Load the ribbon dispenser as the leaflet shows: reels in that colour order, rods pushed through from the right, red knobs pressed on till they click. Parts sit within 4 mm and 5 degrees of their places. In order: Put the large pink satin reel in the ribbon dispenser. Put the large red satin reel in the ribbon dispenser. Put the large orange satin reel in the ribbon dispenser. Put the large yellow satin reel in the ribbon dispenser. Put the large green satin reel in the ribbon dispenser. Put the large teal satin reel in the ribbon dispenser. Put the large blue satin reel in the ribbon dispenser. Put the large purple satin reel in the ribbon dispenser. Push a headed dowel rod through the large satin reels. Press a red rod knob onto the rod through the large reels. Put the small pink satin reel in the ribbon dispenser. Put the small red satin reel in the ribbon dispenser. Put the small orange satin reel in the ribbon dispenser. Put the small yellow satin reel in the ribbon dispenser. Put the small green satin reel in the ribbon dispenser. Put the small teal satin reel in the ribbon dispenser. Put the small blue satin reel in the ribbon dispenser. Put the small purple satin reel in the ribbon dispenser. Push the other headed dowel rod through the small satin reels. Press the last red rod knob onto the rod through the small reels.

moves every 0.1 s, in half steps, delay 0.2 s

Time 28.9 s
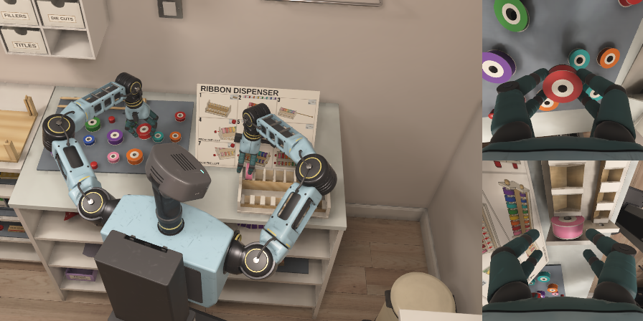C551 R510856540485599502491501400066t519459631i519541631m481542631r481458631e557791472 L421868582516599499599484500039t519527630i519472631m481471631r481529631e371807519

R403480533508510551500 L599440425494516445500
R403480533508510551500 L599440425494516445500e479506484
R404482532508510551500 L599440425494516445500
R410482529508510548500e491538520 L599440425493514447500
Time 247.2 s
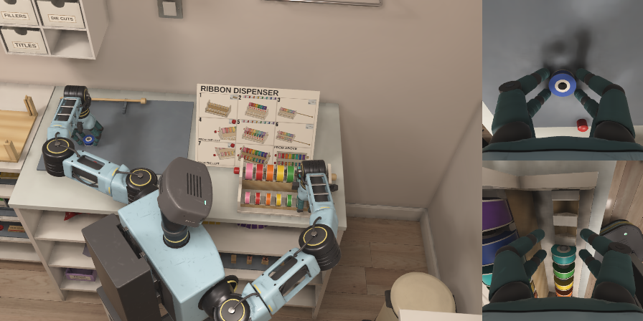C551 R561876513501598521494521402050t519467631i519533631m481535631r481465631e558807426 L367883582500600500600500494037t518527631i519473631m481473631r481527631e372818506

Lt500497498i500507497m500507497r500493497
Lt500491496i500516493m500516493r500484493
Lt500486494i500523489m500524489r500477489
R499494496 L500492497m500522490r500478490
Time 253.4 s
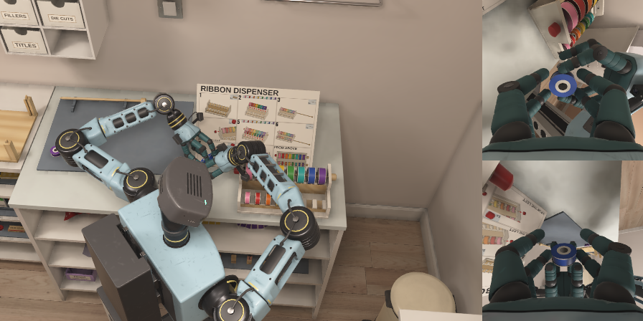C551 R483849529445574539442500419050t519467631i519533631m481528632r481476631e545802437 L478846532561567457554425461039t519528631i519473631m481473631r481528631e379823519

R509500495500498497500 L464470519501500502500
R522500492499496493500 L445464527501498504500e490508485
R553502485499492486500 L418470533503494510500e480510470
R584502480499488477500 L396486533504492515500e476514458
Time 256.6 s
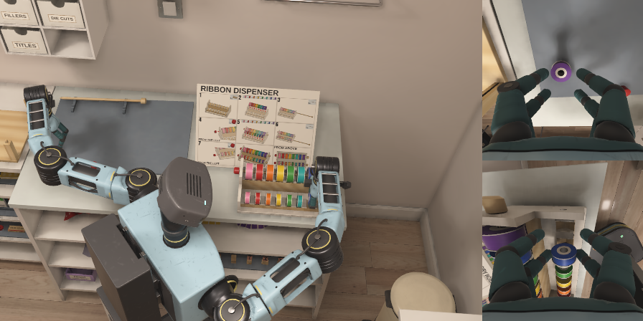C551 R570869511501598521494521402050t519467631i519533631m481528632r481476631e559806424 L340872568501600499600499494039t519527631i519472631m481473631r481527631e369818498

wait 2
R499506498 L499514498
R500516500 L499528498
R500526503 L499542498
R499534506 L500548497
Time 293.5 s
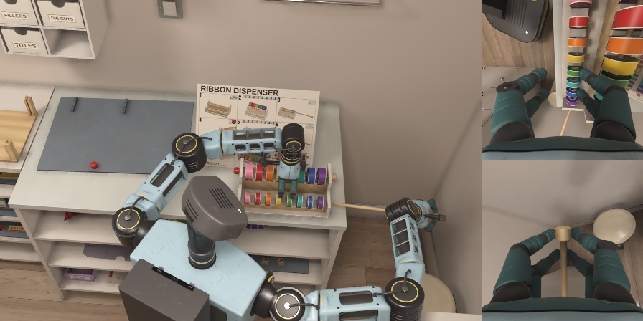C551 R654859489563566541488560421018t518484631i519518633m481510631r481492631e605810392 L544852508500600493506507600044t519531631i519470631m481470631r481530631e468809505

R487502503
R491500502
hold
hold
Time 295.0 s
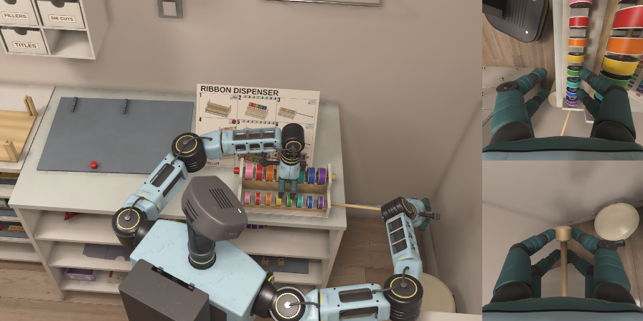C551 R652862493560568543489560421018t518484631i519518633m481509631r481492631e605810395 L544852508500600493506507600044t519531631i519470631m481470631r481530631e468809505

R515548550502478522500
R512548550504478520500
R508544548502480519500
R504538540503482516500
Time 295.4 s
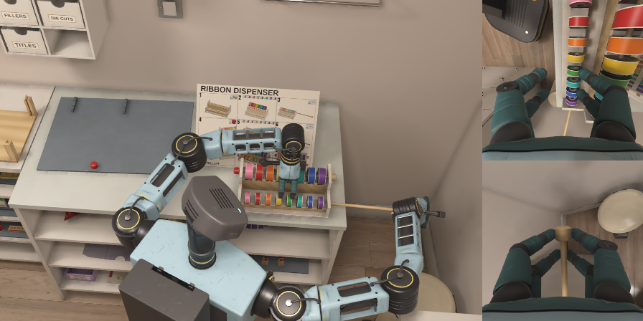C551 R654869499548573548490559420018t518484631i519518633m481509631r481492631e604813402 L544852508500600493506507600044t519531631i519470631m481470631r481530631e468809505

R502524527503488510500
R499512514
R498504504503496503500
hold
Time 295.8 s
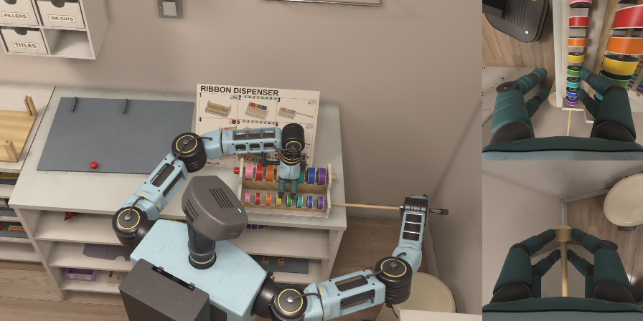C551 R655877507534578553493558419018t518484631i519518633m481509631r481492631e603817410 L544852508500600493506507600044t519531631i519470631m481470631r481530631e468809505

R497498500
hold
hold
R492498499 L480508501506500501500
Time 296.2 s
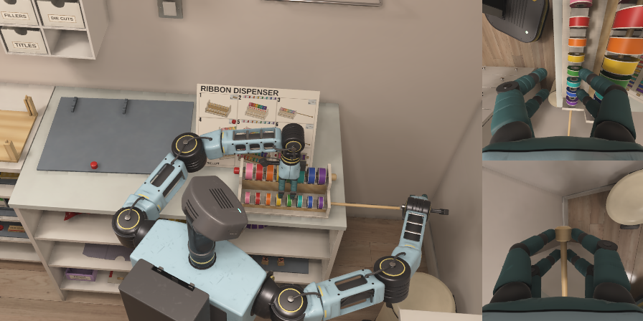C551 R655878508532578554494559420018t518484631i519518633m481510631r481492631e603818411 L544852508500600493506507600044t519531631i519470631m481470631r481530631e468809505

R483498498 L461518503513500500500
R472496500 L435532509522500498500
R457496501 L413544514530500496500
R444496501 L399554515534500498500
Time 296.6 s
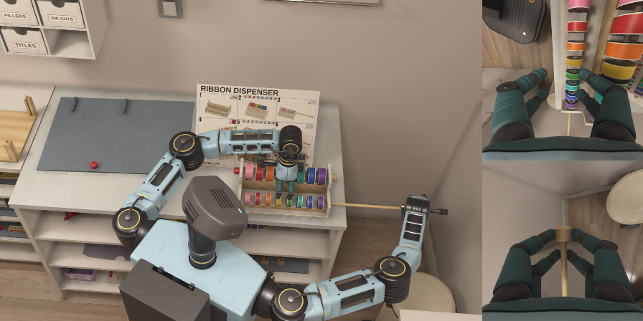C551 R654878508532578554494559420018t518484631i519518633m481510631r481492631e603818411 L541854508500600497506503600044t519531631i519470631m481470631r481530631e466809507

R432496502 L393558515537500498500
R422498502e502480490 L403560514533500499500
R419498502 L419560514527500498500
R417500503 L445560514518500500500
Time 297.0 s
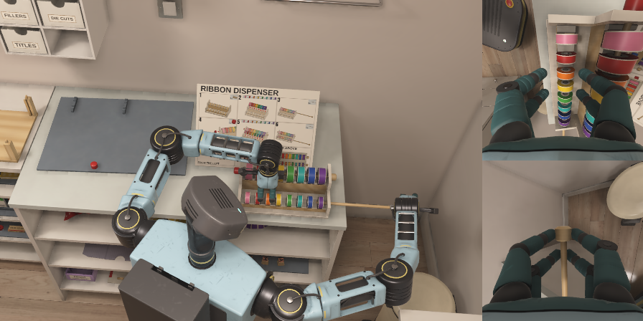C551 R646878508532577554494559420018t518484631i519518633m481510631r481492631e603816408 L526862511502599516506484599044t519531631i519470631m481469631r481530631e451810513

R416500504 L467560514
R414498505 L484554513
R414498503 L493544511
R414498503 L496530508
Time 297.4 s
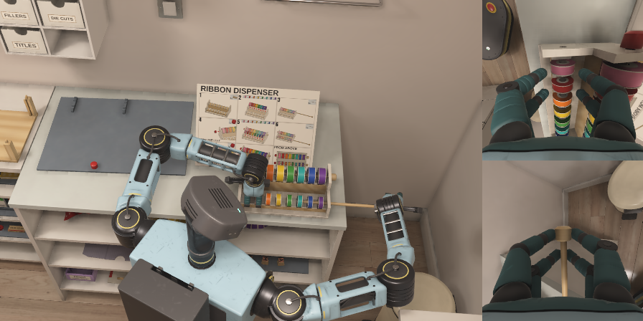C551 R634877509533577554494559420018t518484631i519518633m481510631r481492631e604813406 L518872514502597526506474596044t519531631i519470631m481469631r481530631e442813515

R414498503 L498516504
R413496504
R413498504e494488518
R416498504
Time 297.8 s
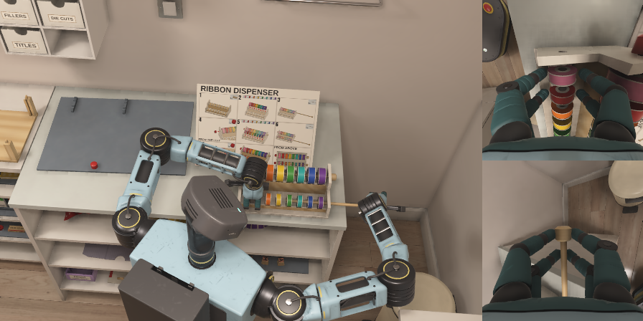C551 R622878510533577554494559420018t518484631i519518633m481510631r481492631e603812406 L517876515501597526506474596044t519531631i519470631m481469631r481530631e442815515

R417498503
R430498503
R442498501
R463498502
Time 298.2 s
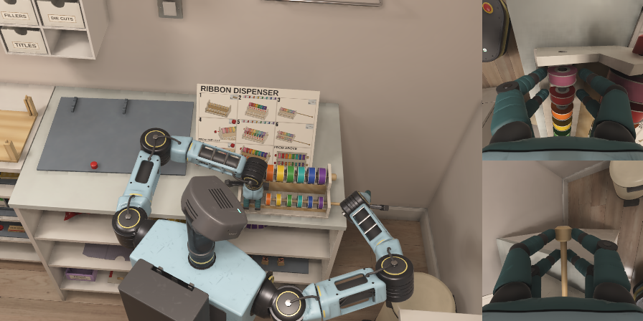C551 R608877510532577554494559420018t518484631i519518633m481510631r481492631e603811408 L518877515501597526506474596044t519531631i519470631m481469631r481530631e442816515

R479498499
hold
hold
hold
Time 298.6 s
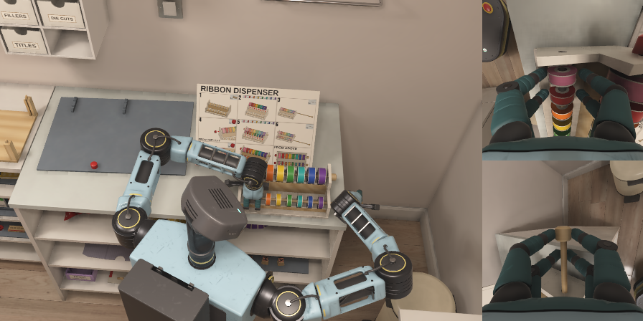C551 R602877511532577554494559420018t518484631i519518633m481510631r481492631e602810410 L518876515501597526506474596044t519531631i519470631m481469631r481530631e442816515

hold
Rt500501500i500498499m500499500
Rt499500500i500501500m500499500
Rt500498500i500502500m500502500r500498500
Rt500496500i500503500m500504500r500495500
Rt501491499i500507499m500514499r500486500
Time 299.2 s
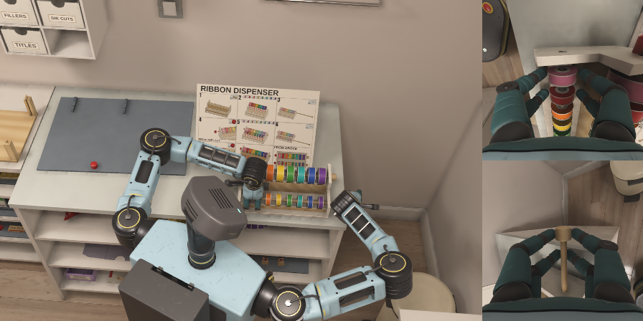C551 R602877511532578554494559420021t518483632i519520633m481510631r481492631e602810410 L518876515501597526506474596044t519531631i519470631m481469631r481530631e442816515

Ri500504499
Rt500498500i500501499m500509500
Rt500502500i500498499m500503500
R510498500501498502500
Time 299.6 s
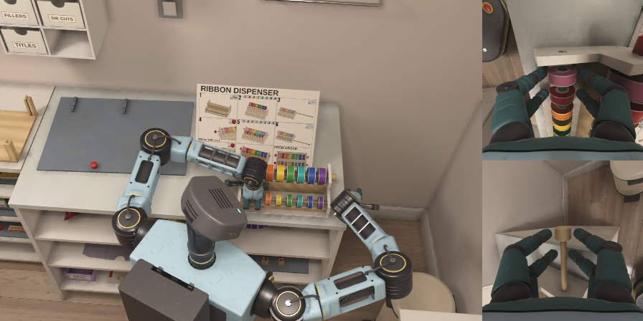C551 R602877511532578554494559420033t519475631i519525632m481520631r481482631e602810410 L518876515501597526506474596044t519531631i519470631m481469631r481530631e442816515

R530500499499496506500
R556500496499490511500
R580500494501486517500
R590496496502482522500 L499498498
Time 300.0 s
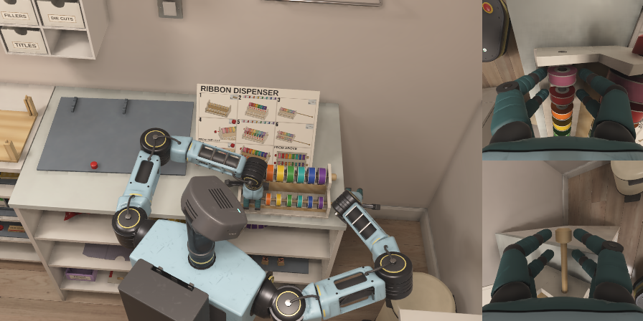C551 R603877511531578555494559420030t518477631i519523632m481523631r481478631e602811409 L518876515501597526506474596044t519531631i519470631m481469631r481530631e442816515

R587486502502480524500
R564476512503480523500
R534470519505480522500
R495472519504484517500
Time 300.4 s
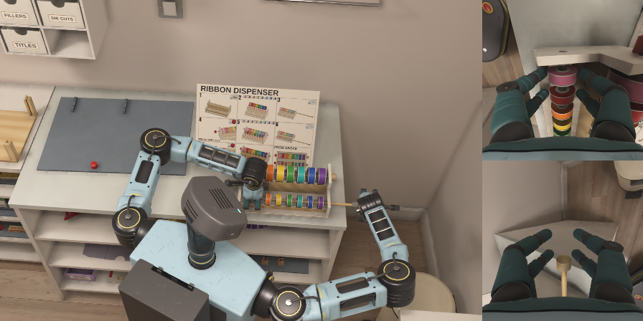C551 R616878510518581556494558419030t519477631i519523632m481523631r481478631e604813405 L518876515501597526506474596044t519531631i519470631m481469631r481530631e442815515

R466480515
R445490509e498490510
R434496505e498486507
R429498504e497482505
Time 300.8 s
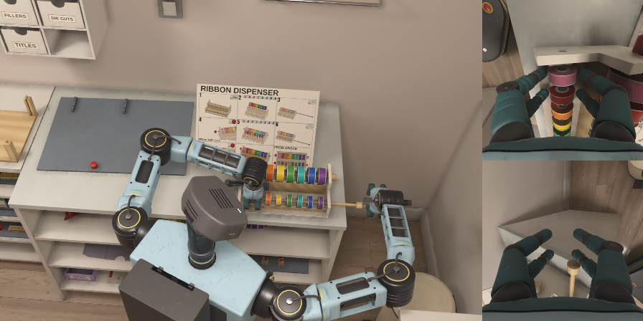C551 R618874513504581558496559419030t519477631i519523632m481523631r481478631e603814407 L518876515501597526506474596044t519531631i519470631m481469631r481530631e442815515

R427498503
R432498502
R439498501
R454498501
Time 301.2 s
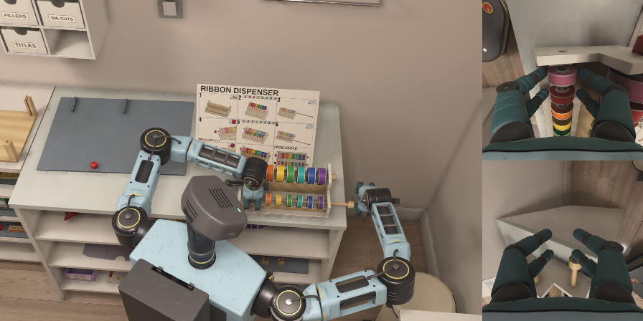C551 R608874514503581559496559419030t519477631i519523632m481523631r481478631e603812407 L518876515501597526506474596044t519531631i519470631m481469631r481530631e442815515

R470498501
R484498500
hold
hold
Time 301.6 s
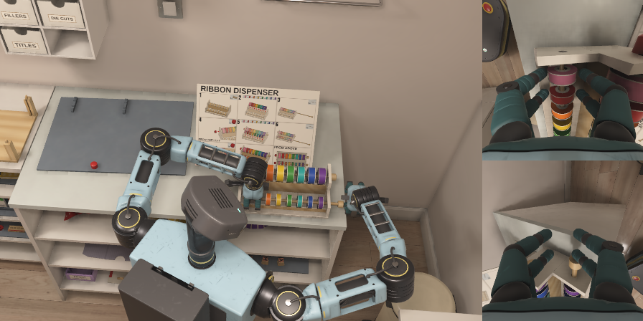C551 R600873515503581559496559419030t519477631i519523632m481523631r481478631e603810408 L518876515501597526506474596044t519531631i519470631m481469631r481530631e442815515

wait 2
R494498499
R492498499
R487498500
R486498499
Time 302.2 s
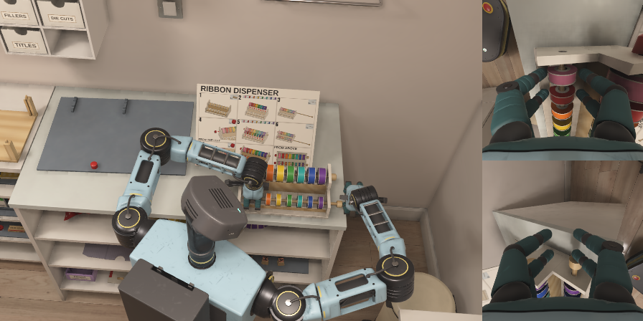C551 R600874515503581559496559419030t519477631i519523632m481523631r481478631e603810408 L518876515501597526506474596044t519531631i519470631m481469631r481530631e442815515

R486498499
R487498500
R487498500
R487500500
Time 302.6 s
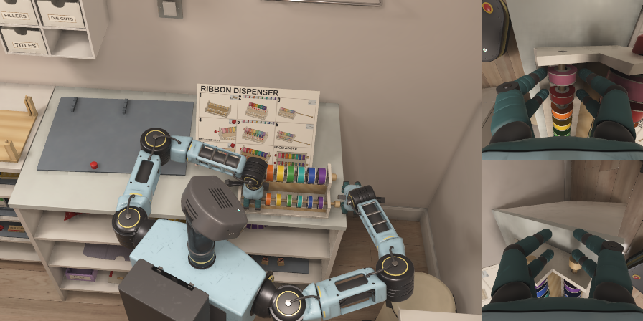C551 R598873515503581559496559419030t519477631i519523632m481523631r481478631e603810408 L518876515501597526506474596044t519531631i519470631m481469631r481530631e442815515

R487500500
R489500499
R486498499
R499498498
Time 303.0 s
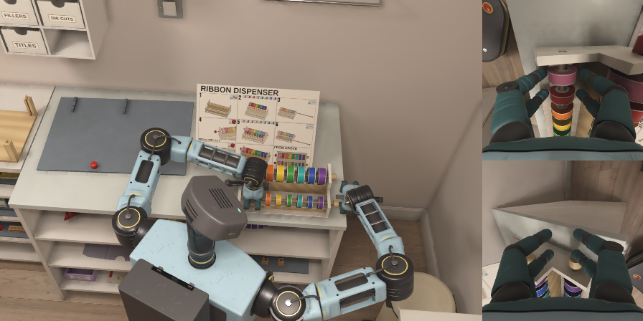C551 R597874515503581559496559419030t519477631i519523632m481523631r481478631e603810409 L518876515501597526506474596044t519531631i519470631m481469631r481530631e442815515

hold
hold
hold
hold
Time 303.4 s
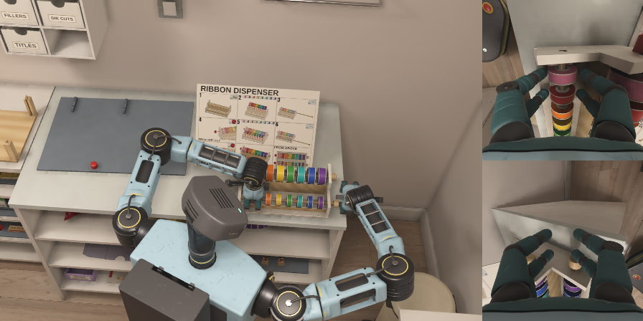C551 R597874515503581559496559419030t519477631i519523632m481522631r481478631e603810408 L518876515501597526506474596044t519531631i519470631m481469631r481530631e442815515

Rm500501500
Lt500495500i500506500m500505500r500495500
hold
Lt500495500m500505500r500494500
Lt500499500i500502500m500502500r500498500
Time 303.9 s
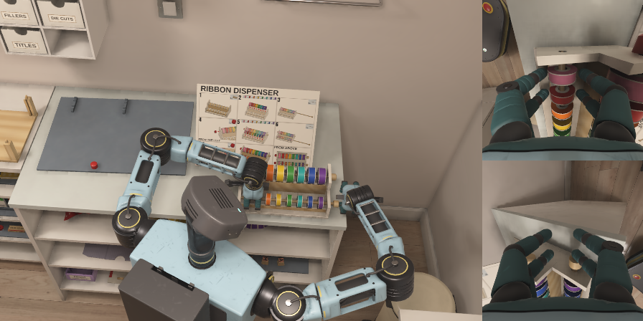C551 R597874515503581559496559419030t519477631i519523632m481523631r481478631e603810408 L518876515501597526506474596043t519530631i519470631m481470631r481530631e442815515

Lt500496499i500507498m500507498r500493498
Lt500495499i500509498m500508498
Lr500493498
R494498499 Li500508498
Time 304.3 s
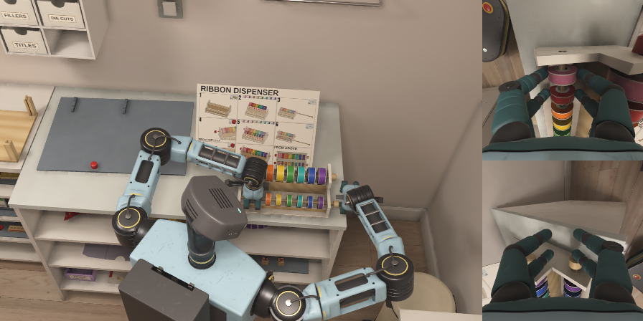C551 R597874515503581559496559419030t519477631i519523632m481523631r481478631e603810408 L518876515501597526506474596038t519527631i519473632m481473631r481527631e442815515

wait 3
Rm500500501 L497498500
hold
L497496500
hold
Rm500501500
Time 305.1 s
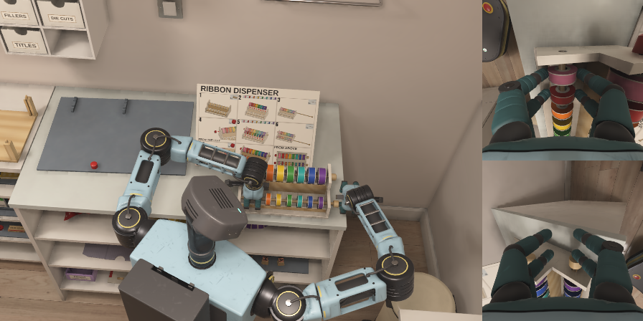C551 R597874515503581559496559419030t519477631i519523632m481522631r481478631e603810408 L518876515501597526506474596037t519527631i519473631m481473631r481527631e442815515

L497494500
hold
hold
L499502498
L499504498
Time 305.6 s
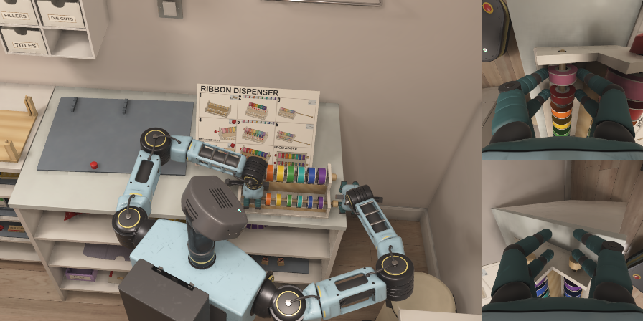C551 R596874515503581559496559419030t519477631i519523632m481523632r481478631e603810409 L518876515501597526506474596037t519527631i519473631m481473631r481527631e442815515

hold
hold
R499498498
hold
